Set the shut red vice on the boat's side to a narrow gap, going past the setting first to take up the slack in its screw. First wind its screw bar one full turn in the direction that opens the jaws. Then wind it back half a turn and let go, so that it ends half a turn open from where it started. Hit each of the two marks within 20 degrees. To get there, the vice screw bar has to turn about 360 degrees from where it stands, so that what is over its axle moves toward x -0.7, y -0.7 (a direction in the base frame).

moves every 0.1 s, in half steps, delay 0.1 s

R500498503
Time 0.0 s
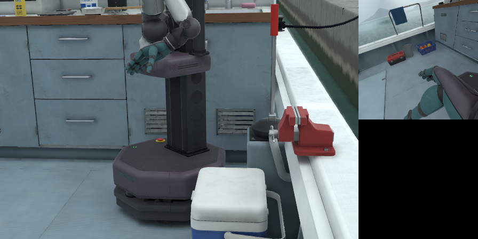C516 R462586713451568445430507571096t515488623i521606624m504606625r487607622l472604602e473489772

Rt507504501i500503499m500501500
Rt537527501i501509496m500509499r500504499
Rt558557487i503525486m500522495r499513495l497504497
Rt551582467i505531479m500539482r497528485l494509493
Rt512589453i505530475m500536479r495531480l490516486
Rt487563462l491516485
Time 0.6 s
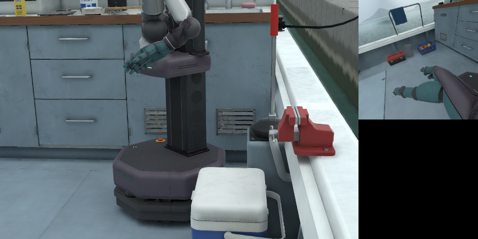C516 R462586713451568445430507571075t572538613i524627613m504629620r486620616l470606601e473489772

Rt479533481i501504496m501508493r498509492l494508492
R500500500t489509496i501501498m501499501r500503497l497503497
Rt493498506i501492507m500468519r501489509l499499501
Rt490490513i502481515m500414514r503445521l502475513
Rt483483516i502477516m501394471r506403496l512433505
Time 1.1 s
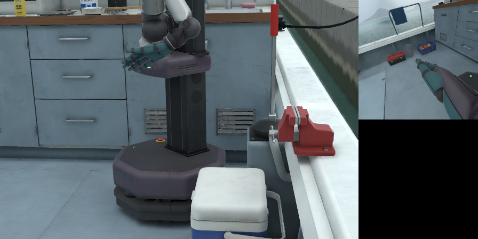C516 R462587713451568445430507571026t559600578i527638603m504644610r483640602l461618591e473489772

Rt477482512i502484510m501423444r506411454l516422472
Rt482490505i501492503r503449441l511448452
Rt490496499i501498500m500497479
Rt498498499i500499500m500500493r501500488l503500482
Rt500499499m500501495r500501494l501500494
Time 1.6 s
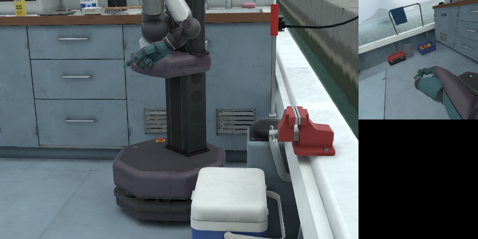C516 R462587713451568445430507571000t533582594i529610623m505539569r490536565l477537561e473489772

R506502502499494501500t500498501l501500497
R517508499499484504500t500499500i500502498
R531514495499470507500t500498500
R543522493499458510500i501504498
R555528490498446511500
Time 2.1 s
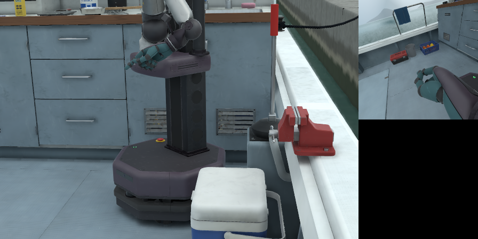C516 R465588712453567442425506566000t533579594i528606624m505540564r490537559l478537555e474490772

R564534488498438514500
R569536486497432516500
R570536484495430514500
R570538484495428514500
R570536484494428513500
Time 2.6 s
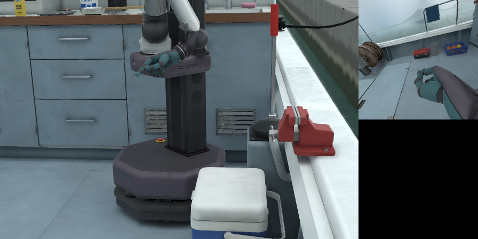C516 R477594708475562426405498531000t533578594i529606624m505540564r490537559l478537555e480492769

R571538483494428513500
R570538482494428513500
R570536482492428512500
R570536482492428512500
R571536480491428510500
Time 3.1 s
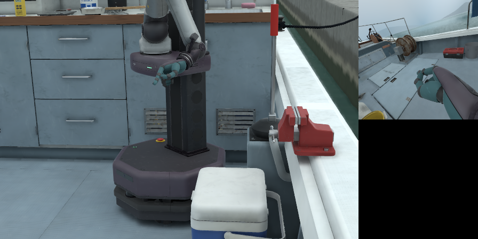C516 R492601704508558419402489483000t533578594i529606624m505540564r490537559l478537555e484496764

R571538477488428511500
R571538477488426511500
R574538477489426509500
R575538476488428508500
R576540474488428508500
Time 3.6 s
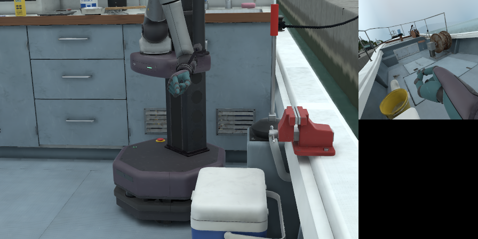C516 R508609699542555428423479439000t533578594i529606624m505540564r490537559l478537555e486504756

R576540474486428507500
R578542473486428507500e497556458
R579542471485428505500e500558460
R583542469485426505500e502562462
R586544469485426505500e503566463
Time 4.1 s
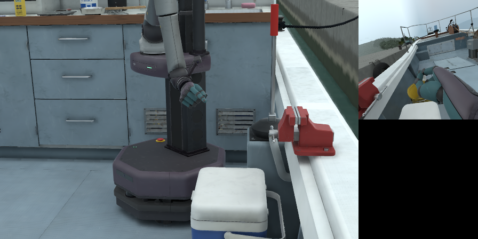C516 R525617695570552451462470413000t533578594i529606624m505540564r490537559l478537555e485515747

R589544466485428505500e506570463
R586544469486432504500e512574465
R582542471487436502500e517574469
R569536476489446501500
R555528480492458501500
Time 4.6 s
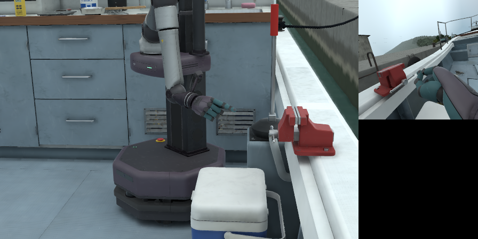C516 R543626690584551485507461408000t533578594i529606624m505540564r490537559l478537555e487528740

R537516485492474501500
R521508492494486500500
R508502497497494500500
hold
hold
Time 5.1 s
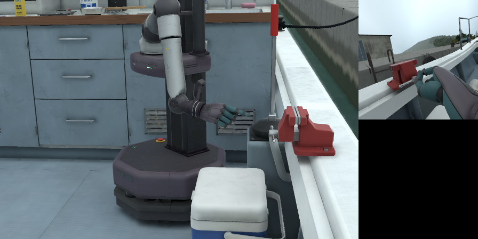C516 R551631688586551499525457413000t533578594i529606624m505540564r490537559l478537555e489536738

hold
hold
hold
R501496501
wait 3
R522498506
R543502509
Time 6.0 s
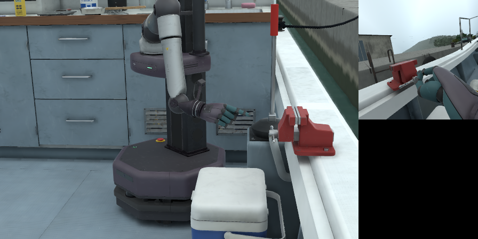C516 R551630687586551500525457413000t533578594i529606624m505540564r490537559l478537555e489536738

R570506511
R584512513
R592518517
R588526521e551530505
R572534521e546538503
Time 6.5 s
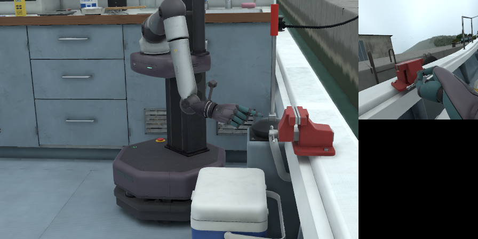C516 R563632689586551500526457413000t533578594i529606624m505540564r490537559l478537555e495538738

R552542522e537542501
R529550518500500503500e527548497
R514558515
R503566505499500504500
R497576495500500506500
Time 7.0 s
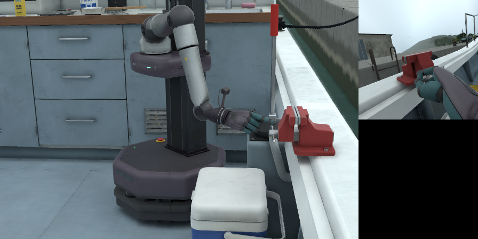C516 R574641693585552500526457413000t533578594i529606624m505540564r490537559l478537555e502546738

R491584476
R489588455502500507500i498502498
R486574431500502506500i497503498
R483556413500502506500i497503497
R481526401i496504496
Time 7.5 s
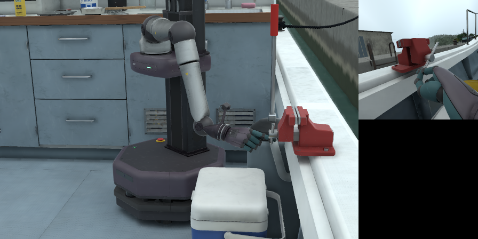C516 R573656687584555500528458414000t533578594i531607624m505540564r490537559l478537555e502561737

R479496394501502501500
R481462398501502499500i496506495
R484434409501502496500i497511495
R487408430500502494500i498512495e493460496
R493392454499502492500i500513495
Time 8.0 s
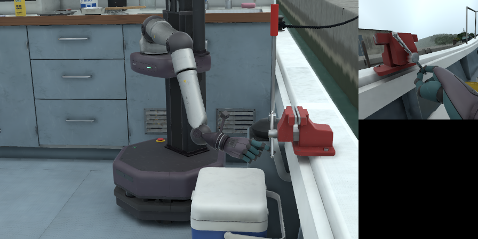C516 R569657669583555500528458414000t533578594i526602622m505540564r490537559l478537555e499569736

R500382484i501513495
R505380515499500492500i501514495
R510390549498500493500i506513496
R515408580498498493500i507506498
R516438602i509503500
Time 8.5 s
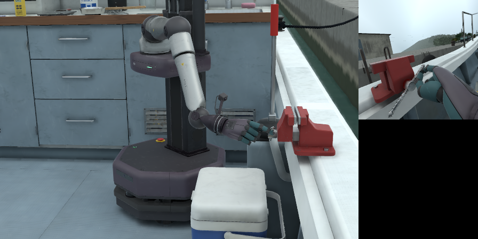C516 R568637666586552500525458413000t533578594i521614618m505540564r490537559l478537555e498552736

R518470615497498497500i509500501e515438519
R518506615497498500500i509498502e519470514
R515534604497498503500i506495503e525500508
R512552583i506492504e523526501
R508560560499496504500i504491504
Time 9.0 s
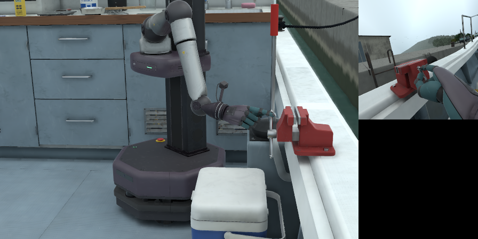C516 R571632685586550499524457413000t533578594i529622616m505540564r490537559l478537555e500541739

R505556539i503490504
R503544524499498504500i500491504
R501526514i500490504
R499512507i497491504
Ri497493503
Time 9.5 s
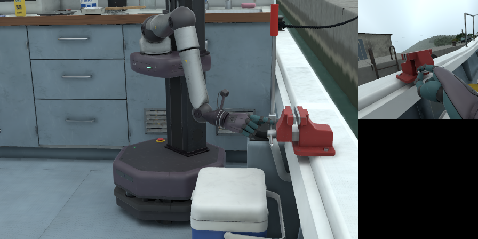C516 R572642693585552499526457413000t533578594i534613619m505540564r490537559l478537555e503547738

Ri496494503
Ri498494503
Ri498494502
Ri497495502
Ri497496501
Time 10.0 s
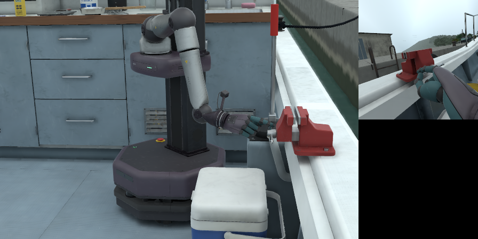C516 R572643693585553499526457413000t533578594i531608622m505540564r490537559l478537555e503547738

hold
Ri498498501
Ri498499500
R497484497
R494464492500500497500i498499500
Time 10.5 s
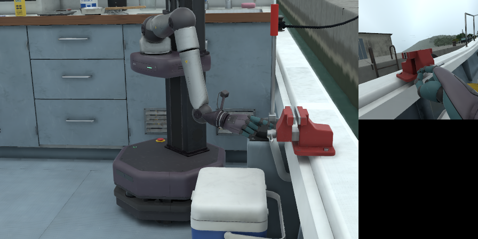C516 R572643694585553499526457413000t533578594i528608622m505540564r490537559l478537555e503547738

R488436471500500494500i499500500
R482416444i501502500
R480424411500500494500i502503499
R479450382e480504493
R484496373500500500500e492552485
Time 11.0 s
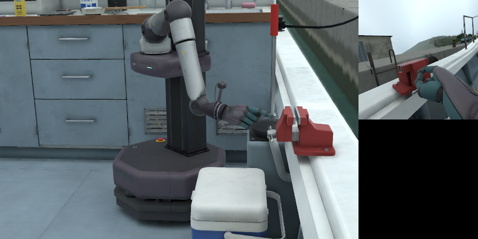C516 R570631684587550500525456413000t533578594i528609622m505540564r490537559l478537555e499540739

R490540379500500503500
R496568405500500506500
R497582436
R500588470500502506500
R500592497499502507500
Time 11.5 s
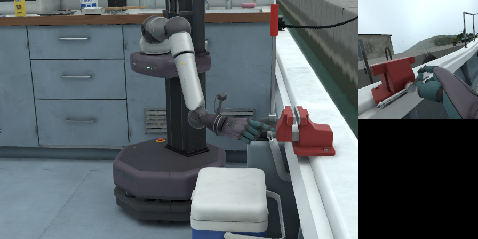C516 R568640664585552501526458413000t533578594i529610621m505540564r490537559l478537555e498555736

R503592524
R506596548499502507500
R510586576i496493503
R513566597502500507500i495490505
R515534610502500504500i496488506
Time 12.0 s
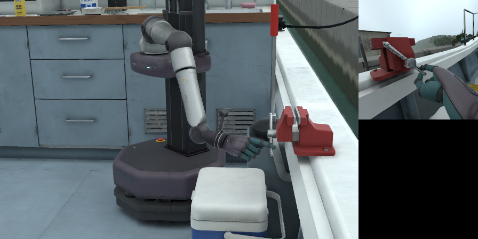C516 R569656669584555499527457413000t533578594i530620617m505540564r490537559l478537555e499568736

R517502614i497486506
R518472607500498500500i499485506
R517450592500498497500i500487505e516434506
R516440570498498496500i501489504e516434509
R513440549498498496500i502493502e507444507
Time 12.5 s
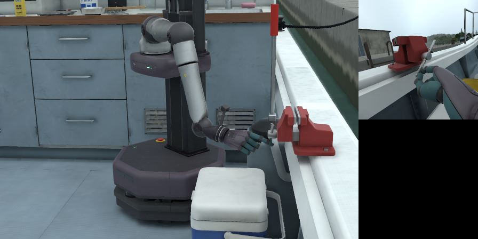C516 R571655688583555499526459413000t533578594i524607622m505540564r490537559l478537555e501560736

R509454529i503495501e503458505
R507470517i504499500e503480503
Ri505501500
Ri505502499
Ri506503499
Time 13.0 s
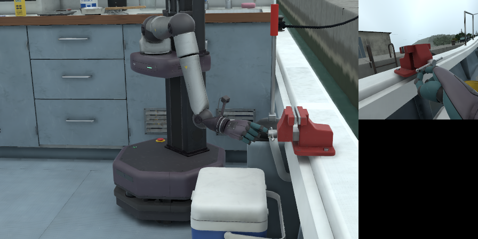C516 R572649693584554499526458413000t533578594i526602624m505540564r490537559l478537555e502552737

Ri505504499
Ri504503499
Ri503504499
Ri502504499
R495496503i502505498
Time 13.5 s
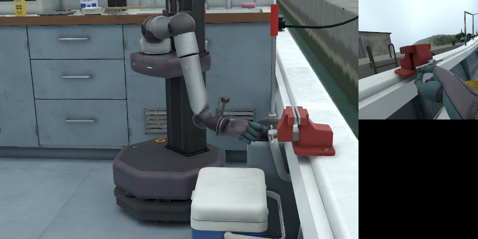C516 R573648693584554499526458413000t533578594i530606623m505540564r490537559l478537555e502552737

R483496501i501504498
R462496501i501504498
R442494502i499503499
R417488507i498500500
R397476511
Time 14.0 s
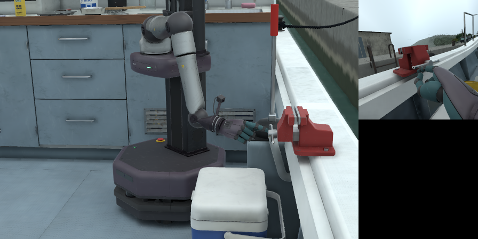C516 R567648693584554499526458413000t533578594i531612621m505540564r490537559l478537555e500551737

R386468514i498498501
R386462517500498500500
R403468516e457462500
R426474512
R454484507
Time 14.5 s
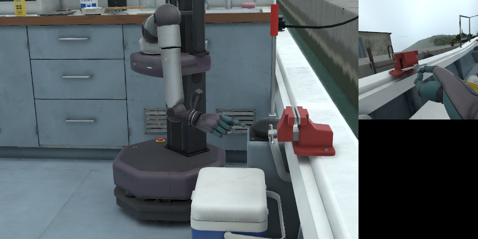C516 R546642696584554499526458413000t533578594i529610622m505540564r490537559l478537555e489543736

hold
hold
hold
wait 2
Rt499497505m500500502
Rt498480520i497499501m500499517r500498506l500499502
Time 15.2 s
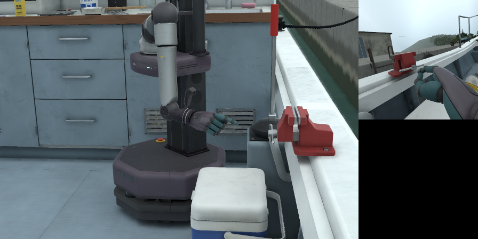C516 R542641696584554500527458413000t533578594i529610622m505540564r490537559l478537555e487541736

Rt492453531i495498502m500516546r500500531l501496519
Rt488429527i493495503m499544557r497535560l499511545
Rt486432512i495496502m499564543r498561556l494549550
Rt488451499m499552518r498568531l491568529
Rt493475495i499500500m499528502l496553506
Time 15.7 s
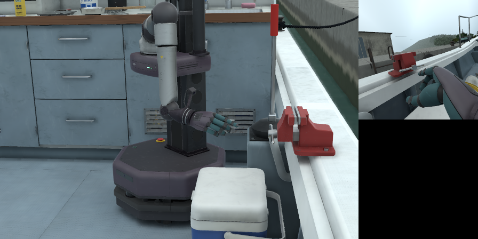C516 R542641696584554500527458413064t522512628i522606624m505577624r488563618l477547599e487541736

Rm500511499r500518497
Rm500504499r500506498l501508496
Rl500506497
hold
hold
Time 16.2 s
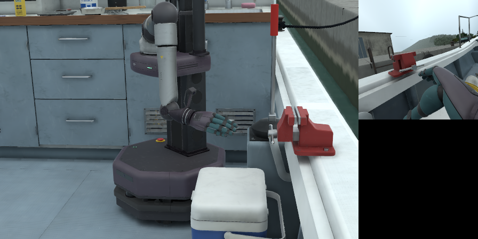C516 R542641696584554500527458413096t515488623i521606624m504606626r488607622l473600605e487541736

hold
hold
hold
hold
hold
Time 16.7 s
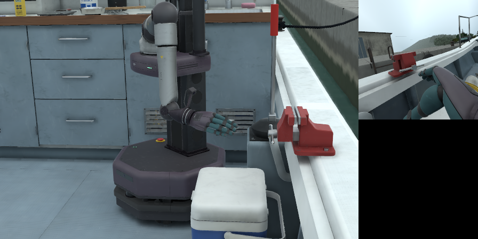C516 R542641696584554500527458413096t515488623i521606624m504606625r488607621l472604602e487541736

hold
hold
hold
hold
hold
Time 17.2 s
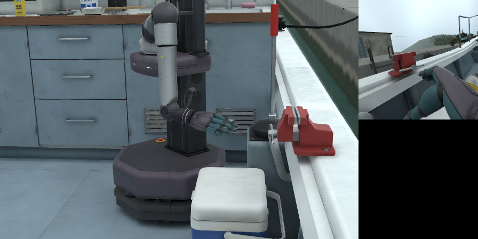C516 R542641696584554500527458413096t515488623i521606624m504606625r488607621l472604602e487541736

done
